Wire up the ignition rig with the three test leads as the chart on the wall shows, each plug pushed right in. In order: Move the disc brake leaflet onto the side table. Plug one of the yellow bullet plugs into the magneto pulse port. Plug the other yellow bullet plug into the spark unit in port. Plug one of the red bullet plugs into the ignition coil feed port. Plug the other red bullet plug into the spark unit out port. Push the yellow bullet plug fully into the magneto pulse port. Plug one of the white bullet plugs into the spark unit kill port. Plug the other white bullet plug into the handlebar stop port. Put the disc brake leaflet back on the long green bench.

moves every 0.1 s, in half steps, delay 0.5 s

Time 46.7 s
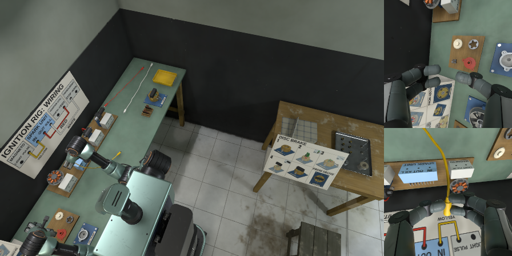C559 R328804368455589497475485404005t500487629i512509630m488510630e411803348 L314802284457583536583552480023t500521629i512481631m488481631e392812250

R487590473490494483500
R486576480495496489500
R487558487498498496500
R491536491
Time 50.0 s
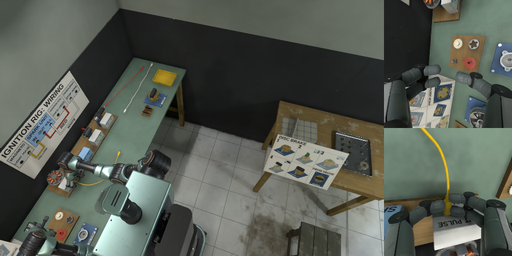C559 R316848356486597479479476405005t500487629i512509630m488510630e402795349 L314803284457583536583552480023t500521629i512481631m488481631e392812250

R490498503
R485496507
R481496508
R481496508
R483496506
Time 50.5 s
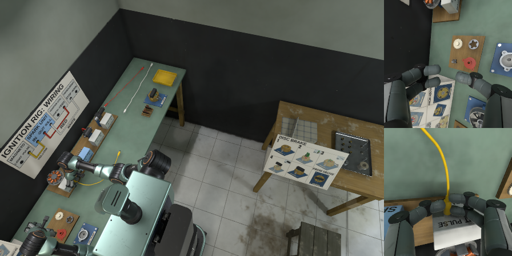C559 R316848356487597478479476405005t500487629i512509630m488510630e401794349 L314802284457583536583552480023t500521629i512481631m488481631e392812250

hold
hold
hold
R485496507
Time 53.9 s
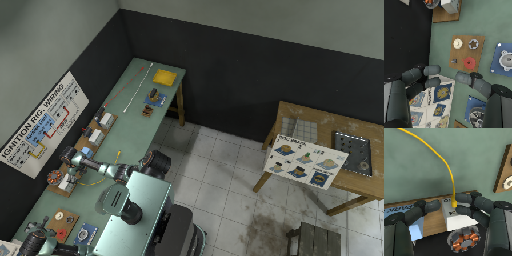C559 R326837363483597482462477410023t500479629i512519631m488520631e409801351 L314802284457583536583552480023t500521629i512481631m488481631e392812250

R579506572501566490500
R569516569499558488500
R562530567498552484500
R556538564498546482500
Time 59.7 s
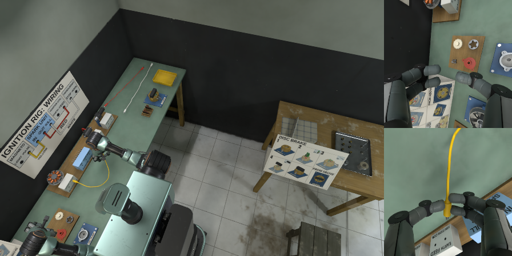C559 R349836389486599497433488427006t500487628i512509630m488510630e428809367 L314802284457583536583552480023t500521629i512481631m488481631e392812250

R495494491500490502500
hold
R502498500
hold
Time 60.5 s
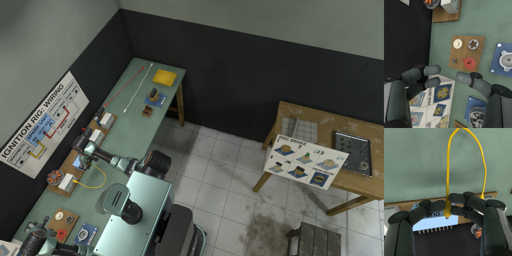C559 R338831379482598491470486406006t500487628i512509630m488510630e417805360 L314802284457583536583552480023t500521629i512481631m488481631e392812250

R476558504493490487500
R474558501493490489500
R480546500495494493500
R488528499
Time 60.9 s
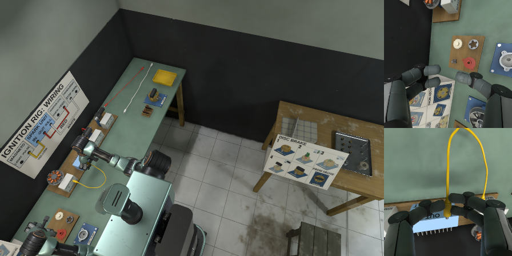C559 R336834379485598489472485405006t500487628i512509630m488510630e415804360 L314802284457583536583552480023t500521629i512481631m488481631e392812250

R496514498
hold
hold
hold
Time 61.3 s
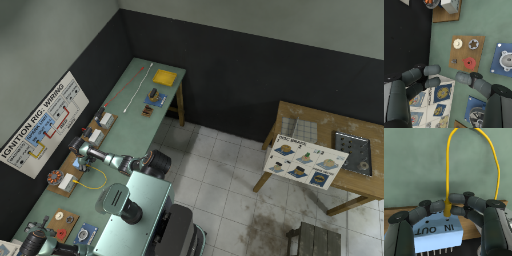C559 R331846380495598483477483404006t500487628i512509630m488510630e409798362 L314802284457583536583552480023t500521629i512481631m488481631e392812250

hold
R494498501500500498500
R488496503
R486496503
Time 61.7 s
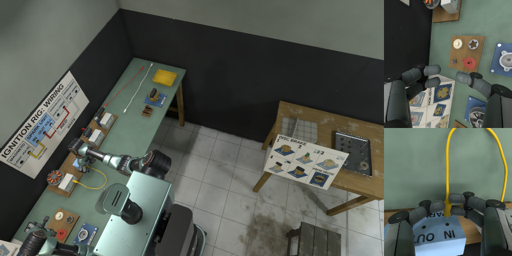C559 R331848380494598483477483404006t500487628i512509630m488510630e408798362 L314802284457583536583552480023t500521629i512481631m488481631e392812250

R488496503500498500500
R490496503
R490496503
R488498503
R483496504
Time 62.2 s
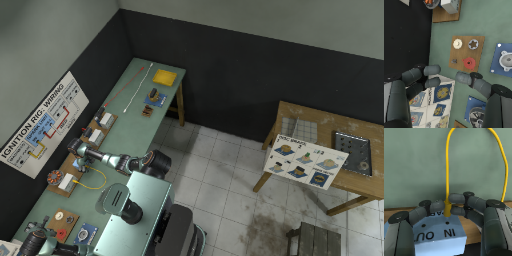C559 R329848380495599483477483404006t500487628i512509630m488510630e406795363 L314802284457583536583552480023t500521629i512481631m488481631e392812250

R481494506
R479494508
R477496508
R477494508
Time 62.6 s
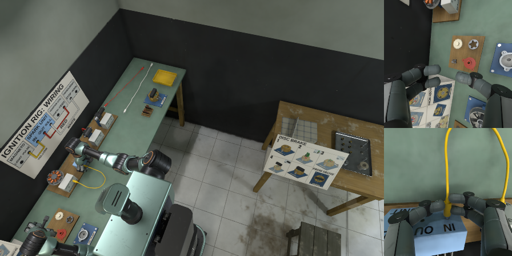C559 R326848381496598483477483404006t500487628i512509630m488510630e403793363 L314802284457583536583552480023t500521629i512481631m488481631e392812250

R477494508
R481496506
R489496505
R498496502
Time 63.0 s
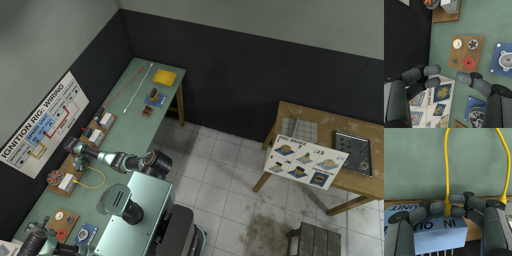C559 R325848382497598483477483404006t500487628i512509630m488510630e401789364 L315802284457583536583552480023t500521629i512481631m488481631e392812250

R504496498
R508496497
hold
R506498497
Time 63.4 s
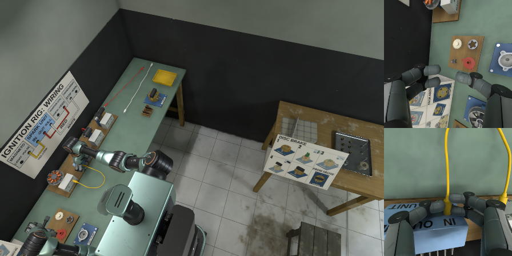C559 R324848382496598483477483404005t500487628i512509630m488510630e400789364 L315802284457583536583552480023t500521629i512481631m488481631e392812250

hold
hold
Rm500491495
Rt500506497i500496498m500495497
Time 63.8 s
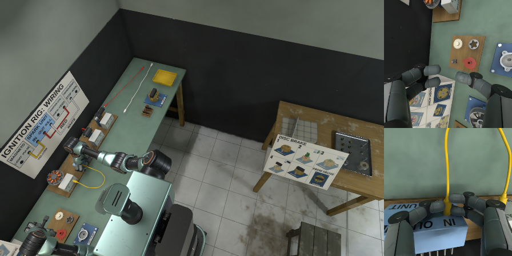C559 R324848382495599484477483404005t500487628i512509630m488510630e402792364 L314803284457583536583552480023t500521629i512481631m488481631e392812250

R504498498t500498500i500504500m500503499
Rt500493502i500510501m500509500
Rt500492502i500511500m500509500
Rt500492502m500508501
Rt500497500i500504500m500503501
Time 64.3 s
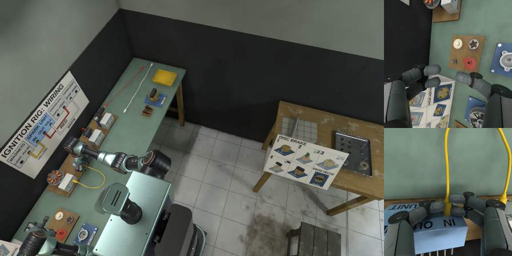C559 R325848382495599483477483404005t500487628i512509630m488510630e402792364 L314802284457583536583552480023t500521629i512481631m488481631e392812250

Ri500501500m500501500
hold
hold
hold
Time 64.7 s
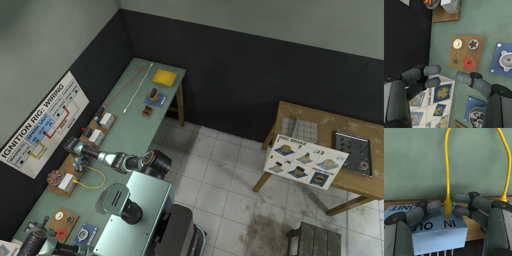C559 R325848381496598483477483404024t500479630i512520630m488519630e403792364 L314802284457583536583552480023t500521629i512481631m488481631e392812250

hold
R504496498
R504494498
R506490499
R510476501
R512460503500502500500
R512448501500512500500 L500502500498502500500
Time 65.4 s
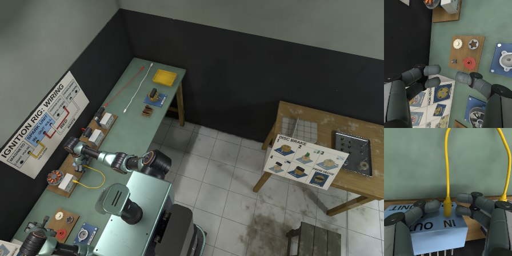C559 R325848382496599483477483404024t500479630i512520630m488520630e403792364 L314802284457583536583552480023t500521629i512481631m488481631e392812250

R514446499500524500500 L498506500494506499500
R513454493500544500500 L492514503490510497500
R511462489498562502500 L489520505486514495500
R510466483498576504500 L487524505484516494500
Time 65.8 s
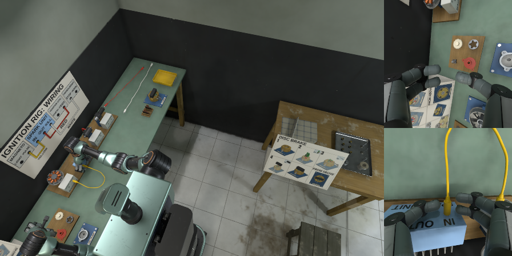C559 R326844382495599483477483404024t500479630i512520630m488520630e404793364 L314802284457583536583552480023t500521629i512481631m488481631e392812250

R510468483498580502500 L485524505484516496500
R510468481498582502500 L485526505482518494500
R510470481500582502500 L485526505482518494500
R510470481500582502500 L485524507482518494500
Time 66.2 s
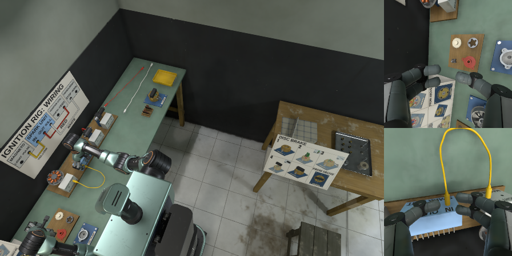C559 R328834381490598485450482415024t500479630i512520630m488520630e407796363 L313806285461586533583548471023t500521629i512481631m488481631e390811251

R508468481498582504500 L485526507482518496500
R508470483498580504500 L487524507482516496500
R508472485500576502500 L487524505484516496500
R507478487500556502500 L492516503488512497500
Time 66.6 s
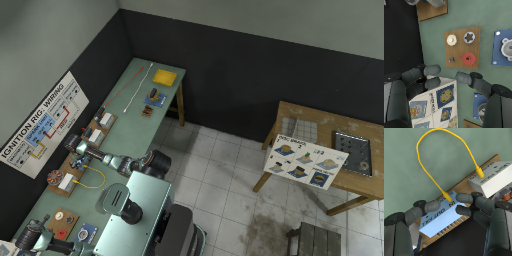C559 R330828378482598492415480451024t500479630i512520630m488520630e410801358 L310811286468591527580542457023t500521629i512481631m488481631e387808253

R505486490500536502500 L494510501492508497500
R504492496500518500500
R502496498 L502500500
hold
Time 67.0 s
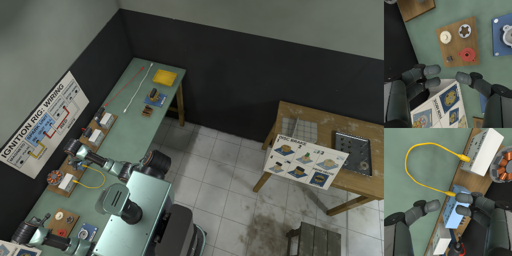C559 R331822375478597503403478505024t500479630i512520630m488520630e410802350 L307816287474595519575532443023t500521629i512481631m488481631e384806256

R502498498500500500500
hold
B501497500
B502493499
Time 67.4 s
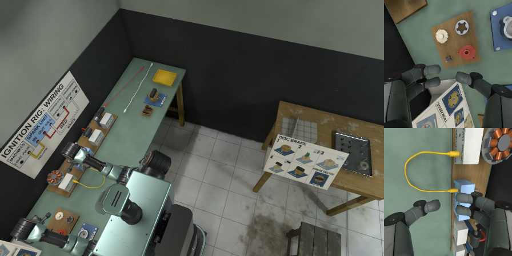C559 R331820374479597508407477528024t500479630i512520630m488520630e410802347 L305819288477596516573528437023t500521629i512481631m488481631e383805257

B503487499
B503482498
B504476498
B506471497
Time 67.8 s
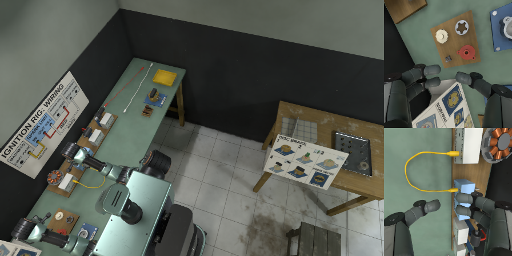C559 R331820374479597508407477528024t500479630i512520630m488520630e409802347 L305819288476596516573528437023t500521629i512481631m488481631e383805257

B507466497
R502500504 B508462496
B509457496
B510453496
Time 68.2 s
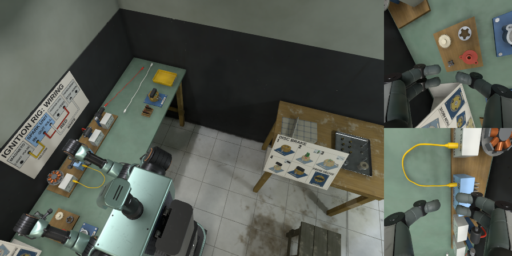C559 R333820383479597508407477529024t500479630i512520630m488520630e411802354 L307819297477596516572528437023t500521629i512481631m488481631e384805265

B511448495
B511443494
B512441494
B512438494
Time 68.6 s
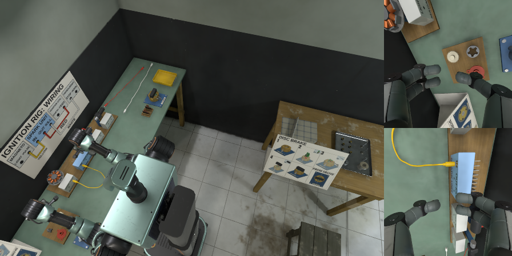C559 R336820401479597508407478530024t500479630i512520630m488520630e414802371 L309819316477596517572528436023t500521629i512481631m488481631e386805281

B514434494
B514431494
B514430493
B514427493
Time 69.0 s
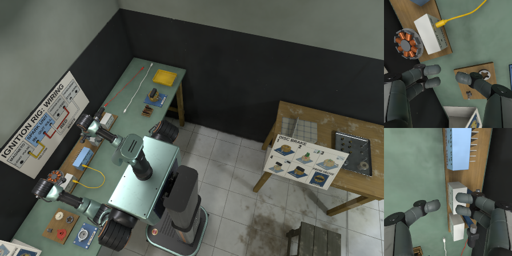C559 R342820427479597508408477531024t500479630i512520630m488520630e418802394 L313819342477596517570528435023t500521629i512481631m488481631e389805306

B515426493
B516425493
B516424493
L500498500 B515424493
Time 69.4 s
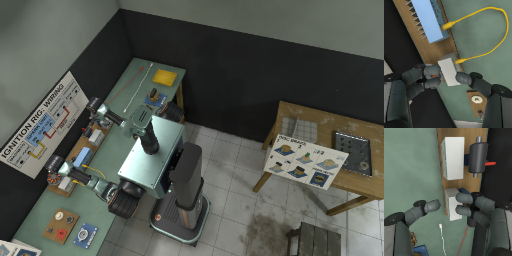C559 R348820454479597509408478533024t500479630i512520630m488520630e424802424 L317819370477596517569528434023t500521629i512481631m488481631e394805336

B515424492
B515425492
B515424493
B515425493
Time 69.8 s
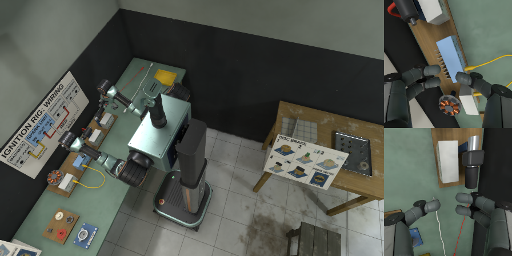C559 R357820493479597509409478535024t500479630i512520630m488520630e432802456 L325819409478596518568528432023t500521629i512481631m488481631e399805369

B514429493
B515429493
B514431494
B513437494
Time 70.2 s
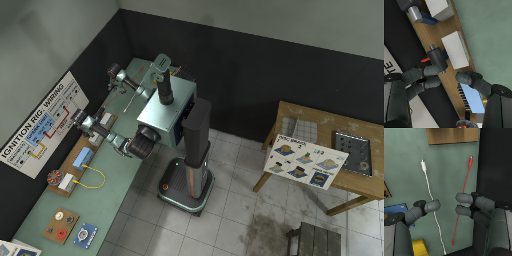C559 R365820522480597510410477537024t500479630i512520630m488520630e440802489 L331819439478596518567528431023t500521629i512481631m488481631e406805402

B513438494
B512441494
B511445495
B510449495
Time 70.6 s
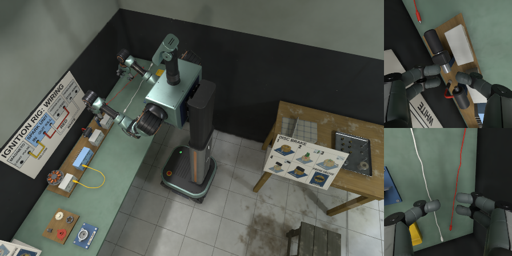C559 R374820554480597510410478538024t500479630i512520630m488520630e448802519 L338819472478596518565528430023t500521629i512481631m488481631e412805432

B510454495
B508459496
B507464497
B506468497
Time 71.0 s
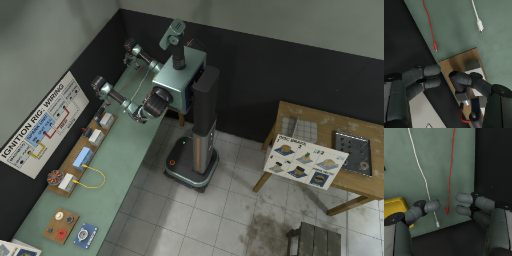C559 R382820581480597510411478540024t500479630i512520630m488520630e456802544 L345819499479596519564528429023t500521629i512481631m488481631e418805458

B506473497
B505478498
B504483499
B502488499
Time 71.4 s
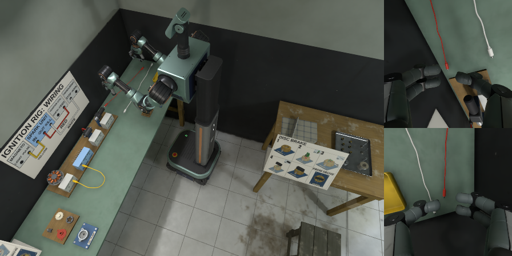C559 R388820600480597510412478541024t500479630i512520630m488520630e462802562 L350819519479596519563528428023t500521629i512481631m488481631e423805477

B501494499
hold
hold
hold
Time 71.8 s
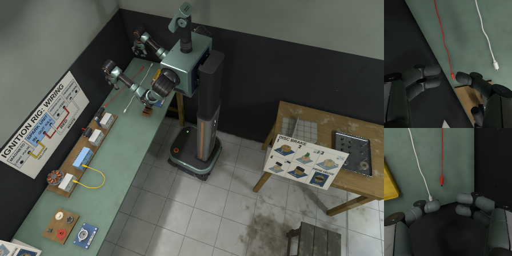C559 R391820610480597510412478541024t500479630i512520630m488520630e465802572 L353819529479596519563528427023t500521629i512481631m488481631e425805487

hold
hold
hold
hold
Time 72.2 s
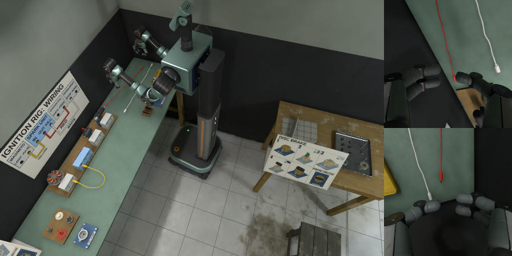C559 R392820612480597511412477542024t500479630i512520630m488520630e465802574 L354819531479596519563528427023t500521629i512481631m488481631e426805489

hold
R498506496498500496500 L496506498496500496500
R495520493497500492500 L490518497493500491500
R489538491491502487500 L482534494487500487500
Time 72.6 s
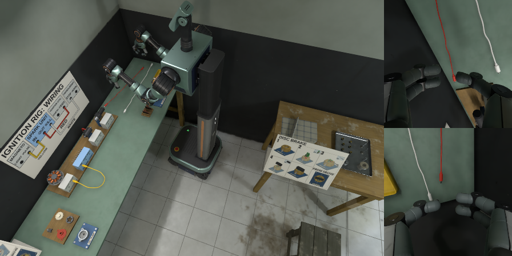C559 R392820612480597511412478542024t500479630i512520630m488520630e465802574 L353819531479596519563528427023t500521629i512481631m488481631e426805489

R483554488490502481500 L475550493482500480500
R483568490490500481500 L473564493480500478500
R485576488490500483500 L475572493482500480500
R493574491493502487500 L486572495487500487500
